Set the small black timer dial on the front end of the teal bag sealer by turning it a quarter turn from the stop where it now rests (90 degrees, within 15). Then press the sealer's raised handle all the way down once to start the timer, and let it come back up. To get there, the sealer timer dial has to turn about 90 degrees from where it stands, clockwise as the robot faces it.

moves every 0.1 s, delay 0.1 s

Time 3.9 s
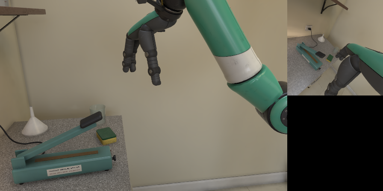C519 R500537403495600501446497584119t521486652i530630654m506630655

hold
Ri499500500m500498500
Ri497500500m500476498
Ri494500500m501446482
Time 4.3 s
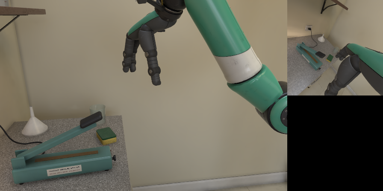C519 R500537403495600501446497584119t521486652i529630654m506628654

Ri493500499m502434454
Rm502452449
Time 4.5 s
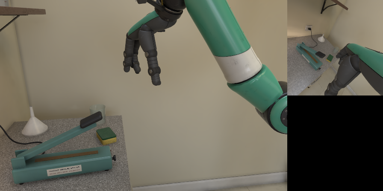C519 R500537403495600501446497584102t521486652i525629653m506588644

Rm502479464
Rm501495485
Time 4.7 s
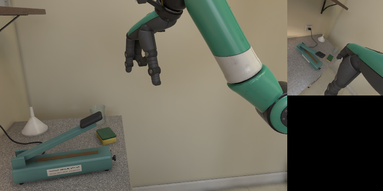C519 R500537403495600501446497584084t521486652i522626654m508557606

Rm500498492
Ri499499500m500500494
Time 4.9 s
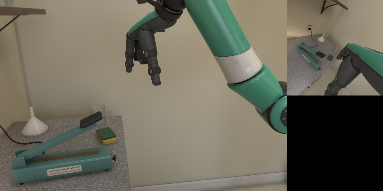C519 R500537403495600501446497584083t521486652i522625654m508554598

R500505502501500501500t500506501i499494500
R500513505502501504500t500511501i500489500
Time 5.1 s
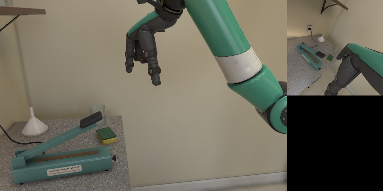C519 R500538403495600501446496584081t521486652i522623655m508554594

R501521507502501506500t500513501i500492499
R501527509503501507500t500513500
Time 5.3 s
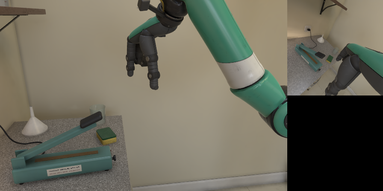C519 R499543405490599503447492585066t522497653i522613656m508554593

R501533511504502509500t500512500i500494499
R501538513504502510500t500512500i500489500
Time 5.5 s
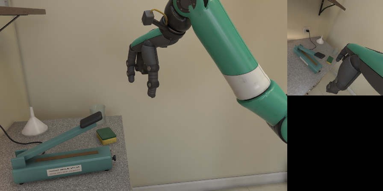C519 R499550407484598506449486585058t522505653i521611655m508554593

R502542515505502511500t500512500i500488500
R501546516506503512500t500511500i500488500
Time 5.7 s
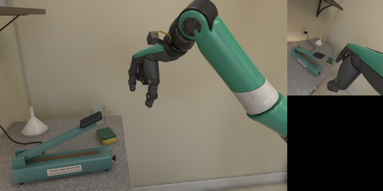C519 R499557410478597509451481585049t522510653i522604655m508554593

R501547516506503513500t500510500i501488500
R501548516506502513500t500509500i501488500
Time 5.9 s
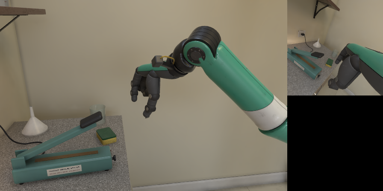C519 R499570415468593515456471585036t522518653i522595655m508554593

R502548516506502513500t500509500i501488500
R501548516505503513500t500509500i500495500
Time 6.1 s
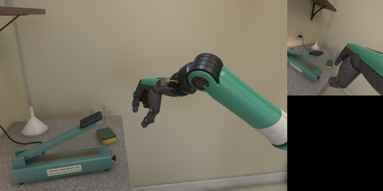C519 R499577417461590518459465585029t522522653i522590655m508554593

R499548516506503513500t500509500i500496500
R497548515506503514500t501505499i501492499m500500498
